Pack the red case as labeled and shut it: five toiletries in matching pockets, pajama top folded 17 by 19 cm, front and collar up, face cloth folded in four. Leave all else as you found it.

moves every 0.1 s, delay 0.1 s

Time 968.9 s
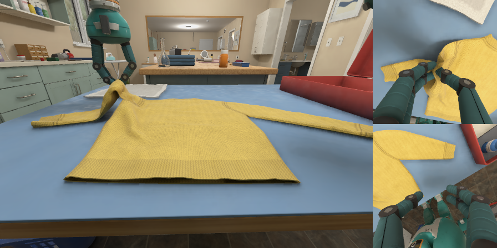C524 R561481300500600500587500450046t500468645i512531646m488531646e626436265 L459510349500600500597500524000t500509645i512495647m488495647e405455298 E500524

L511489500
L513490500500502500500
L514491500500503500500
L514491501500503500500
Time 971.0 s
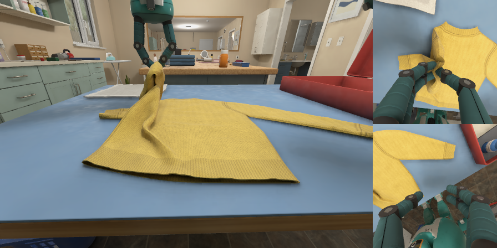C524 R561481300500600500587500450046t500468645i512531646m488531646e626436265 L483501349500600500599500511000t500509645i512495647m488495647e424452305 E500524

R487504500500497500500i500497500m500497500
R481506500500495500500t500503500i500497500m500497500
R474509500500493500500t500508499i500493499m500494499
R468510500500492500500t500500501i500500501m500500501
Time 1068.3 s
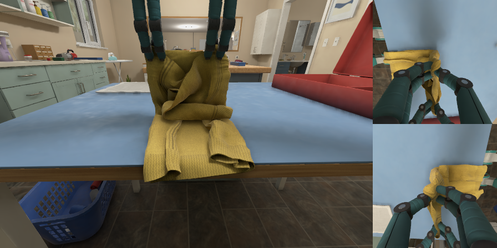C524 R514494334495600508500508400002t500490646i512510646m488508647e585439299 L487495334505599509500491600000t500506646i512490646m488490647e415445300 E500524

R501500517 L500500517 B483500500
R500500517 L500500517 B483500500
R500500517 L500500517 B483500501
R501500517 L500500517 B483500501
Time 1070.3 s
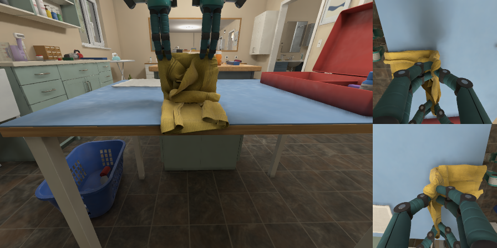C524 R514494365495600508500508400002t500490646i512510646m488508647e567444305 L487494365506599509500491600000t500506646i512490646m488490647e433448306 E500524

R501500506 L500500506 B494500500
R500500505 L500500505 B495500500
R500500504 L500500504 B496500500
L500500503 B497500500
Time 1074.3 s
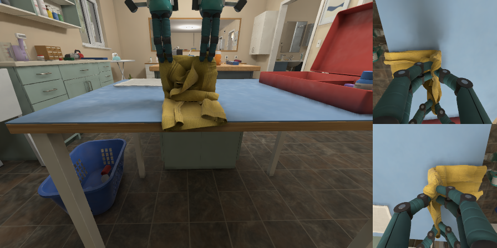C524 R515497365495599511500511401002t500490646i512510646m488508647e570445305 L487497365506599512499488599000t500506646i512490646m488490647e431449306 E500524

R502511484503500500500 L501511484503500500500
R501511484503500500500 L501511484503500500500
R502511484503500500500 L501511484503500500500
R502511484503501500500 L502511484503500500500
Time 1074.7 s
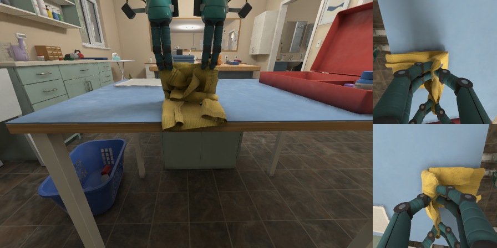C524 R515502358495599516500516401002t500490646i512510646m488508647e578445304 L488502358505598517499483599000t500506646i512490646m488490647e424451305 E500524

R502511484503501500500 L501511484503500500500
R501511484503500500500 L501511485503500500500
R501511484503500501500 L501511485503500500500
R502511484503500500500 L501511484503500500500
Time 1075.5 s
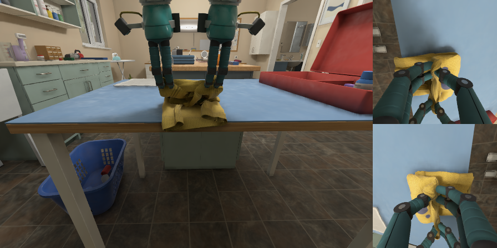C524 R517512344495596526499526403002t500490646i512509645m488508646e588447301 L489512344506596527500473596000t500506646i512490646m488490647e416454303 E500524

R502511484503500500500 L501511485503500500500
R502511484503500500500 L501511484503500500500
R501511484503501500500e505500498 L501511484503500500500
R501511485503501500500 L501510485503500500500
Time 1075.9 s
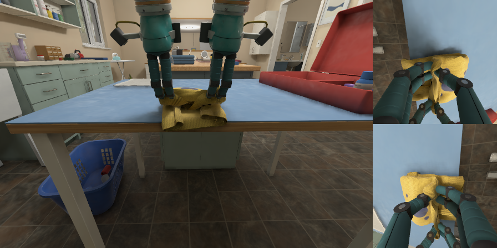C524 R517517338495595531498531405002t500490646i512509645m488508646e591448300 L490517338505595531500469595000t500506646i512490646m488490647e414456303 E500524

R501509487503500500500 L501509487502500500500
R502508490 L501508489501500500500
R501505493501500500500 L501505493501500500500
R501503496 L500503496
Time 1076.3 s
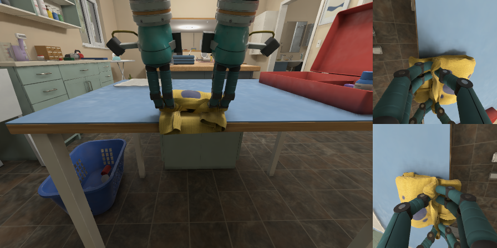C524 R518520333495594534498534406002t500490646i512509645m488508646e592449300 L490520333506594534500466594000t500506646i512490646m488490647e413457302 E500524

R500501498 L500501498
hold
R500500500
hold
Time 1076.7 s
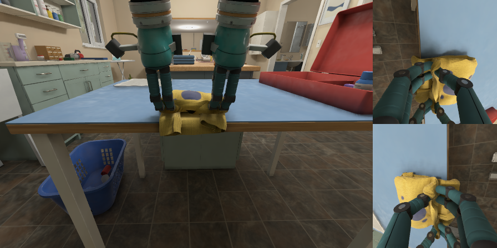C524 R518520333495594534498534406002t500490646i512509645m488508646e592449300 L490520333505594534500466594000t500506646i512490646m488490647e413458302 E500524

hold
hold
hold
hold
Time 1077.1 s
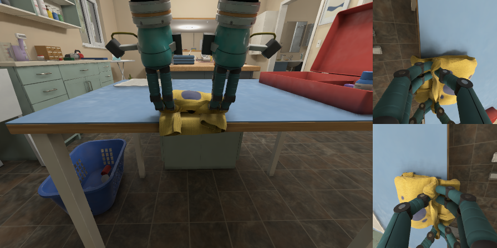C524 R518520333495594534498534406002t500490646i512509645m488508646e592449300 L490520333506594534500466594000t500506646i512490646m488490647e413458302 E500524

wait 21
R500502496501500500500 L500502496
R500504493 L500504492
R500505492 L499505491e500500500
R500505493 L499505492e501499500
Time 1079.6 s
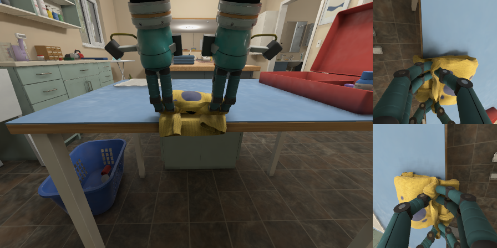C524 R518521331495594535498535406002t500490646i512509645m488508646e593450300 L490521331505594534500466594000t500506646i512490646m488490647e413458302 E500524

R501503495 L500503495501500500500
L500501498
hold
hold
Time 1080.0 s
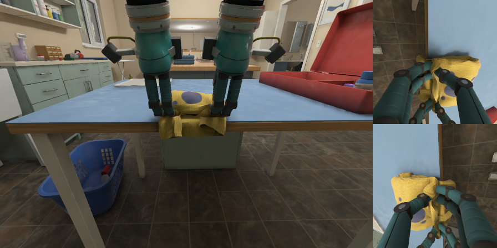C524 R518522329495594535498535406002t500490646i512509645m488508646e593450300 L490522329505594535500465594000t500506646i512490646m488490647e413458302 E500524

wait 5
Rt500521489i500488495m500485493 L500500500499500500500t500479488i500516493m500518492
Rt500512493i500495497m500493496 Lt500489493i500508496m500510495
Rt500497498i500505500m500506499 Lt500506498i500496499m500497498
Rt500489499i500511501m500512500 Lt500515500i500490501m500489500
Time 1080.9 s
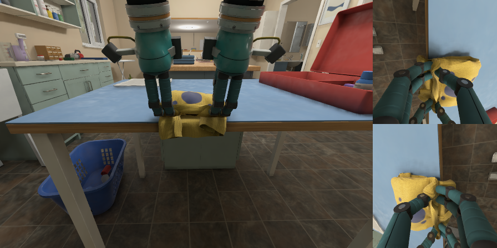C524 R518522329495594535498535406003t500489646i512510645m488509646e593450300 L490522329506594534500466594000t500507646i512490646m488490647e413458302 E500524

R500501499t500488500i500512502m500513501 L499501499t500517500i500488501m500487500
R499501497t500488501i500510502m500511501 L499501497t500516501
R499501494t500495501i500504501m500505501 L500500494t500506500i500496500m500496500
R500500491t500499500m500501500 L500500491t500501500
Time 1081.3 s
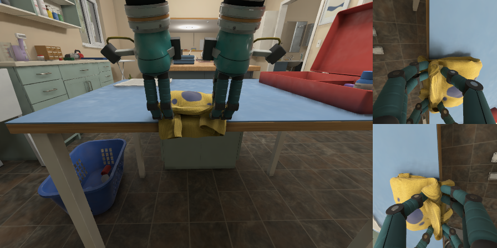C524 R518522328495594535498535406028t500477645i512522647m488522647e593451300 L490522328505594534500466594028t500524645i512479647m488479646e413458302 E500524

R500501488t500502500m500499500 L500501488i500501500
R500502486e498498500 L500502486t500495499i500504499m500503499
R499502484 L500502485t500491497i500507498m500506498
R500501484 L500501484t500490497i500508498m500507498
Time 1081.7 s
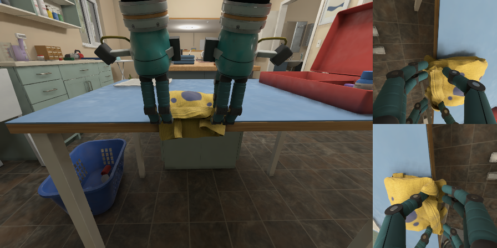C524 R518523323495594535498535406027t500478645i512522647m488522647e593450300 L490523322505594534500466594024t500522645i512480646m488480646e413458302 E500524

R500501484 L501501484t500502501i500497501m500498501
R500502484 L500502484
R500502484 L500502484e502498500
R500502485 L500502485
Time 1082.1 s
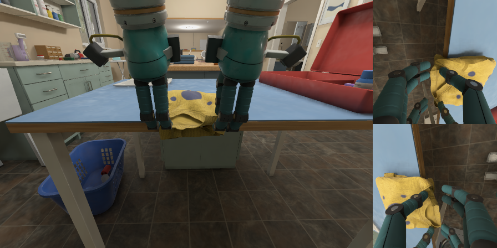C524 R518523316495594535498535406027t500478645i512522647m488522647e593450300 L490523315505594534500466594023t500520645i512480646m488480646e413458302 E500524

R500502487 L500502487i500499500
R500503489 L500502489
R499500494 L500500493
R499500496 L500500496
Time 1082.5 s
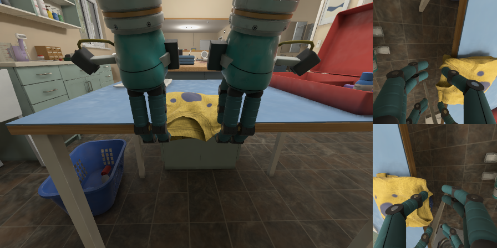C524 R518525311495594535498535406027t500478645i512522647m488522647e592451300 L490525310505594534500466594026t500522645i512479647m488479646e414460303 E500524

R500500498
hold
hold
hold
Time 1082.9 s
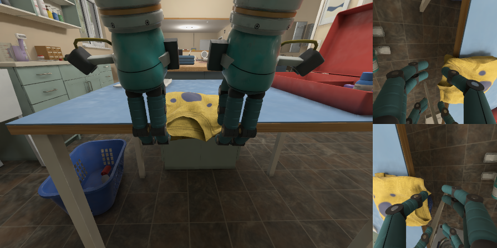C524 R518525310495594535498535406027t500478645i512522647m488522647e592451300 L490525309505594534500466594026t500522645i512479647m488479646e414460303 E500524

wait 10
R500499501501500500500t500496500i500503500m500504500 L500500500501500500500t500504500i500496500m500496500
R500498502502500500500t500487500i500512500m500512500 L500499500503500500500t500513500i500488500m500487500
R500498502503500500500t500479500i500520500m500520500 L500499500504500500500t500521500i500480500m500480500
R500499501503500500500t500474500i500526500m500526500 L500499500504500500500t500526500i500474500m500474500
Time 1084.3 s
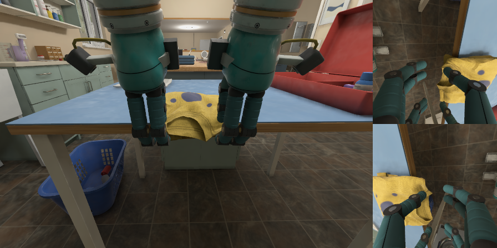C524 R518524311495593537498537407046t500468646i512531647m488531647e592451300 L490525310505593537500463593045t500532646i512470647m488469647e414460303 E500524

R500499500504500500500t500473500i500528500m500528500 L500499500504500500500t500527500i500472500m500472500
R500500500504500500500t500478500i500525499m500525499 L500499500504500500500t500522500i500475500m500475500
R500500500504500500500t500485500i500516499m500516499 L500500500504500500500t500516499
R500500501505500500500t500491499 L500500501505499500500t500509499i500492499
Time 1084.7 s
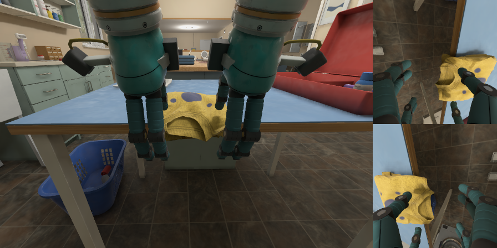C524 R518524311495590542498542409103t500440646i512560647m488560647e591452301 L490524310505590543500457590103t500560646i512440647m488440647e415460303 E500524

R500500501505500500500 L500500501505499500500
R500500501505500500500 L500500501505500500500t500502500
R499501501505500500500t500499500 L500501501505500500500
R500501501505500500500e495500502 L500501501505500500500
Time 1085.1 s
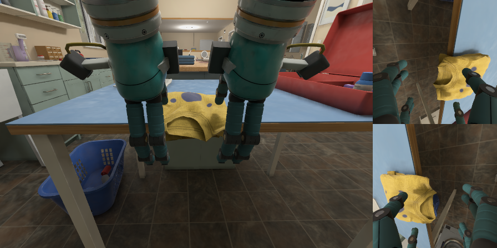C524 R517524312495587549498549413110t500436645i512563647m488563647e590453301 L490524310505587550499450587110t500565645i512438647m488437647e417461304 E500524

R500502501505501500500 L500502501505500500500t500499500e504500502
R500502502506501500500 L500502501506500500500t500499500
R500502503506500500500 L500501503507500500500
R500503502506500500500 L500503503506500500500
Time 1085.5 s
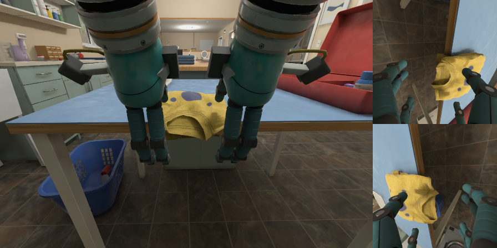C524 R518524313496583556497556417110t500435645i512563647m488563647e588453302 L490524311505583556499444583109t500564645i512437647m488437647e418461304 E500524

R500503503507500500500 L500503502506500500500
R500503503507500500500 L500504502507500500500
R500503503506500500500 L500504503507500500500
R500503503506500500500 L500503503506500500500
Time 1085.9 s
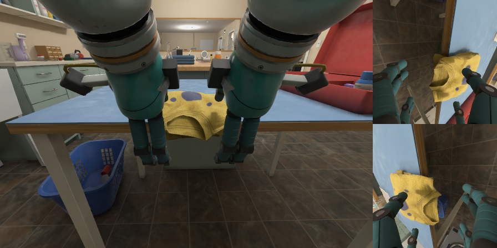C524 R518525314496577564498564423110t500435645i512563647m488563647e586456303 L490526313505577564499436577109t500564645i512437647m488437647e420463305 E500524

R500503503506500500500 L500502503506500499500
R500503504506500500500 L500502504506500499500
R500503504506500500500 L500503504506500500500
R500503505507500500500e493504502 L500503505506499500500e507503502
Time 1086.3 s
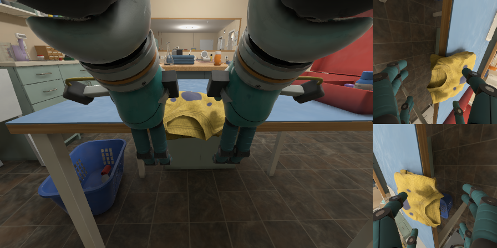C524 R518527316496570571497571430110t500435645i512563647m488563647e584460304 L490527315506570571499429570109t500564645i512437647m488437647e422467305 E500524

R500503506507500500500 L500503506506499500500e508499502
R500502507506501500500 L500503506507500500500e508497502
R500503507506500500500 L500503507507500500500e508497502
R500503507506500500500 L500502507506500500500e508496502
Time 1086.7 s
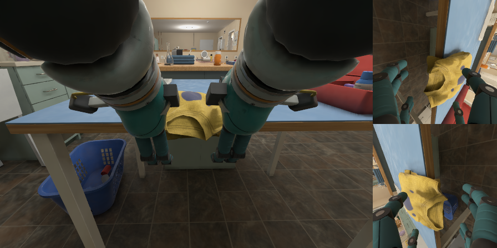C524 R518528319496564577497577436110t500435645i512563647m488563647e581461305 L490528317505563577498423563109t500564645i512437647m488437647e425467306 E500524

R500503507506500500500 L500502507505500500500e506495502
R500502507505500500500 L500502507505500500500e508495501
R500502506505500500500 L501502507505500500500e507495502
R500502506504500500500e493498502 L501502506504500500500e508495501
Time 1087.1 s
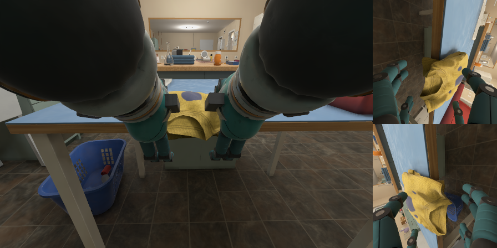C524 R518528322496557582497582443110t500435645i512563647m488563647e580464305 L490529320505557582498418557109t500564645i512437647m488437647e428465307 E500524

R500501505503500500500e492493502 L500501505503500500500e507494501
R500499505503500500500e492492502 L500499505503500500500e508493500
R500500504503500500500e492494502 L500500504503500500500e507494501
R500500504502500500500e493494501 L500501503502500500500e507494501
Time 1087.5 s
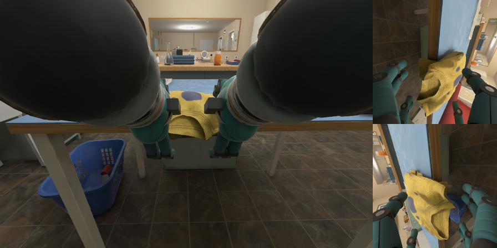C524 R518528324496552585497585448110t500435645i512563647m488563647e576461306 L490528323505552585498415552109t500564645i512437647m488437647e432461307 E500524

R501500503502500500500e493494501 L500500503502500500500e507493500
R500500503e493494501 L500500503e507494499
R500501502501500500500e495497501 L500500502501500500500e504496500
hold
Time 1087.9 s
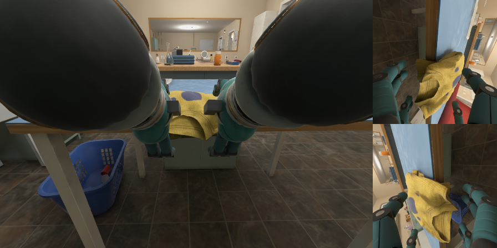C524 R518529326496550586497586450110t500435645i512563647m488563647e574459307 L490528324505550586498414550109t500564645i512437647m488437647e435459308 E500524

hold
hold
hold
R501500507 L499501505
R501501513500501499500 L499501511
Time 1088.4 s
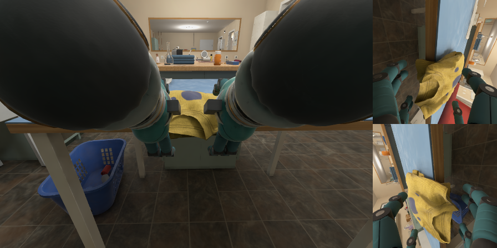C524 R518528327496550586497586450110t500435645i512563647m488563647e574458307 L490528325505550586498413550109t500564645i512437647m488437647e434458308 E500524

R500501515 L500501512
R500501513500500500500 L500500511
R500501511 L500500509
R500501510 L500500508
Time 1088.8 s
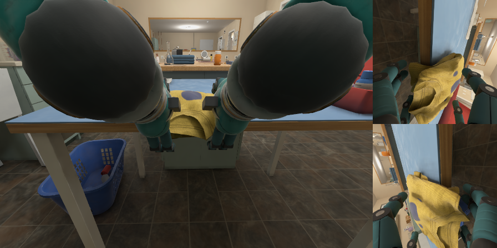C524 R518529333497550586497586450110t500435645i512563647m488563647e576457306 L490529330505550586498414550109t500564645i512437647m488437647e432458307 E500524

R500500509 L500500507
R500500507 L500500506
R500499505 L501499505
R500497503e500493500 L501497504
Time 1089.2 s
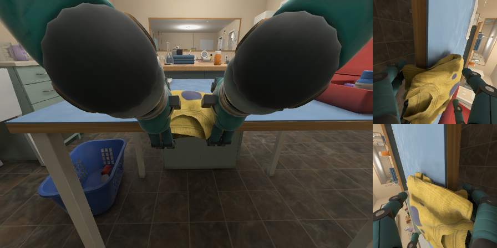C524 R518529336497550586497586450110t500435645i512563647m488563647e577457306 L490529332505550586498414550109t500564645i512437647m488437647e431457307 E500524

R500496502 L500496502
R499495500 L499495500500499500500e501493500
R500495498 L499495499
R500494498 L500495498
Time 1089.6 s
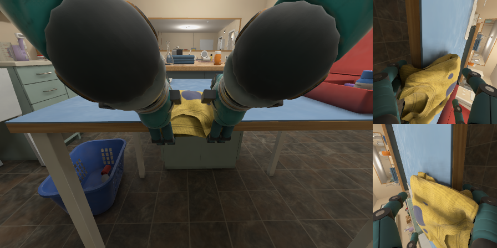C524 R518527336497550586497586450110t500435645i512563647m488563647e577454306 L490526333505550586498414550109t500564645i512437647m488437647e431455307 E500524

R500495498 L500495498
R500495497 L500495498
R500496495 L500496498
R500496495 L500496498
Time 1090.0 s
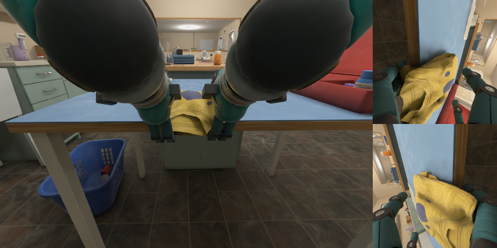C524 R518525335497550586497586450110t500435645i512563647m488563647e577453306 L490525332505550586498414550109t500564645i512437647m488437647e431454307 E500524

R500496494 L500497497
R500497494 L500497497
R500498496
hold
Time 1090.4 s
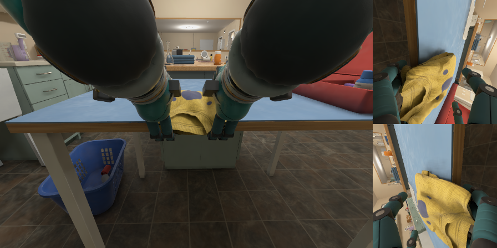C524 R518523332497550586497586450110t500435645i512563647m488563647e577453306 L490523331505550586498414550109t500564645i512437647m488437647e431453307 E500524

R500500500 L500500500
hold
Rt500505500i500496500m500496500 Lt500496500i500504500m500503500
R500500499t500506500m500495500 L501500499t500495500i500505500m500504500
R500501498i500496500m500495500 L501501498500501500500i500505500
Rt500503500i500496500m500495500 L501501498t500497500i500505500m500504500
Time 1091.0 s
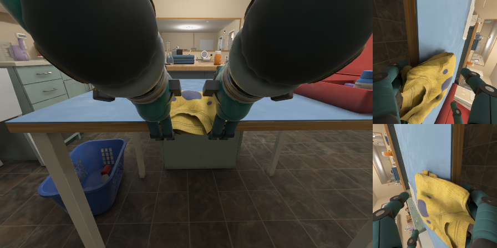C524 R518523332497550587497586450102t500440645i512559647m488559646e577453306 L490523330505550586498414550102t500560645i512441646m488440647e431453307 E500524

R499500498t500502500i500495500m500495500 L500500498t500498500i500505500m500504500
Rt500502500m500495500 Lt500498500i500505500m500504500
R500500498t500502500i500495500m500494500 L501500498t500497500i500505500m500504500
Rt500503500i500495500m500494500 L501500498t500497500i500506500m500504500
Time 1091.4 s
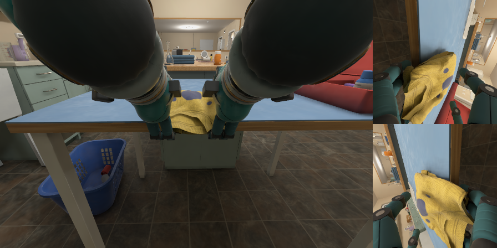C524 R518523331497550586497586450095t500442645i512555647m488554646e577453306 L490523330505550586498414550095t500558645i512446646m488444647e431453307 E500524

R500500498t500503500i500495500m500494500 Lt500497500i500506500m500504500
Rt500504500i500495500m500494500 L500499498t500497500i500506500m500504500
R500499498t500504500i500495500m500494500 Lt500496500i500506500m500504500
Rt500504500i500495500m500495500 L501500498t500496500i500505500m500505500
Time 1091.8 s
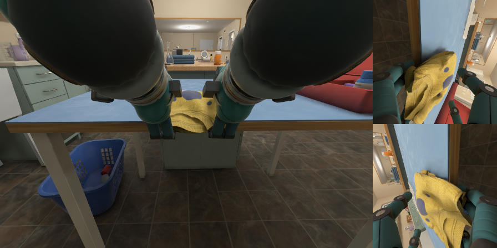C524 R518523330497550586497586450084t500447645i512549647m488546646e577454306 L490523329505550586498414550085t500554645i512453646m488449647e432453307 E500524

R500500499t500504500i500495500m500495500 Lt500496500i500505500m500505500
R500500498t500504500i500495500m500495500 L500500498t500496500i500505500m500505500
Rt500504500i500495500m500495500 Lt500496500i500505500m500505500
R500500498t500504500i500495500m500495500 L500500498t500496500i500505500m500505500
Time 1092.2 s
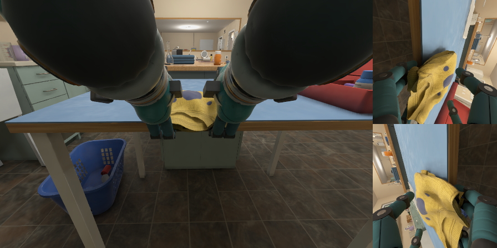C524 R518523330497550587497586450075t500450645i512544647m488542646e576454306 L490523328505550586498414550077t500550645i512458646m488453647e432454307 E500524

Rt500504500i500495500m500495500 Lt500496500i500505500m500505500
R500500498t500504500i500495500m500495500 L500500499t500496500i500505500m500505500
Rt500504500i500495500m500495500 L500500499t500496500i500505500m500505500
R500500498t500505500i500495500m500495500 L500500498t500495500i500505500m500505500
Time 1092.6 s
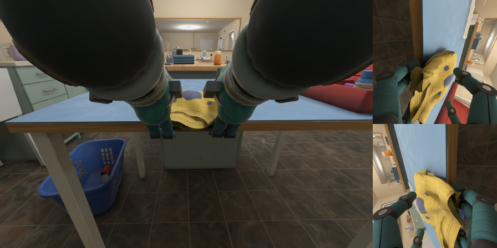C524 R518523329497550586497586450064t500455645i512538647m488536646e576454306 L490523328505550586498414550066t500545645i512464646m488459647e432454307 E500524

Rt500505500i500495500m500495500 L500500498t500495500i500505500m500505500
R500500499t500505500i500495500m500495500 L500500498t500495500i500505500m500505500
R500500499t500505500i500495500m500495500 Lt500495500i500505500m500505500
R500500498t500505500i500495500m500495500 L500500499t500495500i500505500m500505500
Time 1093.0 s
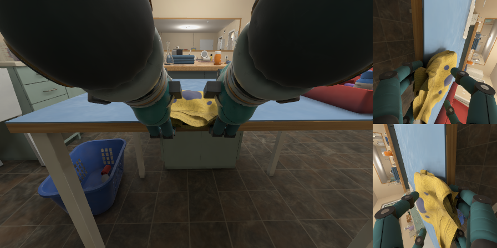C524 R518523328497550586497586450053t500461645i512533647m488530646e576454306 L490523327505550586498414550055t500539645i512469647m488465647e432454307 E500524

R500500498t500505500i500495500m500495500 L500500498t500495500i500505500m500505500
R500500498t500505500i500495500m500495500 Lt500495500i500505500m500505500
Rt500505500i500495500m500495500e498498500 L500500498t500495500i500505500m500505500
R500501498t500505500i500495500m500495500 Lt500495500i500505500m500505500
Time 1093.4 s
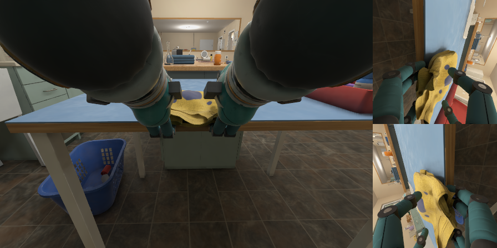C524 R518523328497550586497586450042t500467645i512527647m488525646e576454306 L490523326505550586498414550044t500533645i512475646m488470647e433455307 E500524

Rt500505500i500495500m500495500 L500500498t500495500i500505500m500506500
Rt500505500i500495500m500495500 Lt500495500i500505500m500506500
R500499499t500505500i500495500m500495500 Lt500495500i500505500m500506500
Rt500505500i500495500m500495500 Lt500495500i500505500m500506500
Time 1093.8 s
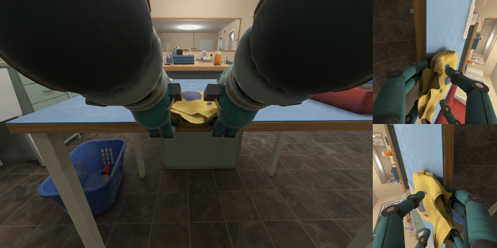C524 R518524327497550586497586450031t500472645i512522647m488520647e575455306 L490524325505550586498414550032t500528645i512480647m488476647e433455307 E500524

Rt500505500i500495500m500495500 Lt500495500i500505500m500506500
Rt500505500i500495500m500495500 Lt500495500i500505500m500506500
Rt500505500i500495500m500495500 Lt500495500i500505500m500506500
R500501500t500505500i500495500m500495500 L500501500t500495500i500505500m500506500
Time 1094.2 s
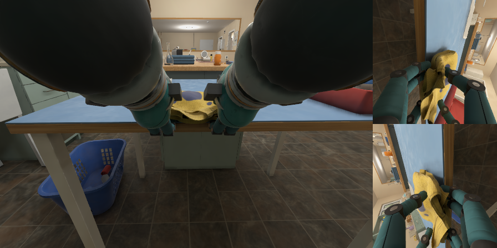C524 R518524327497550586497586450020t500478645i512516647m488514647e575455306 L490523325505550586498414550020t500522645i512486647m488483647e433455307 E500524

Rt500505500i500495500m500495500 L500501499t500495500i500505500m500506500
R500502499t500505500i500495500m500495500 L500501499t500495500i500505500m500506500
Rt500505500i500494500m500495500 Lt500495500i500505500m500506500
Rt500505500i500494500m500494500 L500501500t500495500i500505500m500506500
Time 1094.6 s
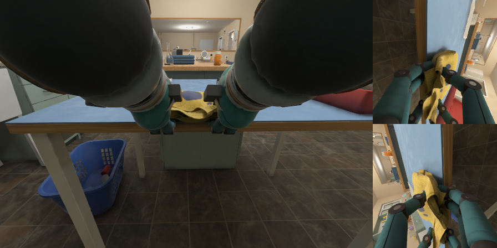C524 R518524327497550586497586450009t500484646i512511647m488509647e575455306 L490524325505550586498414550009t500516645i512491647m488489647e433455307 E500524

Rt500505500i500494500m500494500 Lt500495500i500506500m500506499
Rt500506500i500494500m500494500 Lt500495500i500506499m500507499
Rt500507499i500493499m500493499 Lt500494500i500507499m500507499
Rt500502499i500492499 Lt500498499i500507499m500507499
Rt500513495i500490496m500489496 Lt500493497i500506497m500506497
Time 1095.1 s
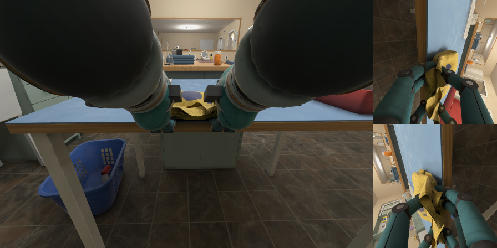C524 R518524327497550586497586450005t500485647i512507648m488507648e575455306 L490524325505550586498414550004t500514647i512493648m488493648e433455307 E500524

Rt500522490i500484492m500483492 Lt500483493i500513494m500513494
Rt500529485i500480488m500478488 Lt500475488i500519490m500519490
Lt500473486i500521489m500521489
Ri500481489
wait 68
R500497501 L500498500
R500495501500499501500 L500495501
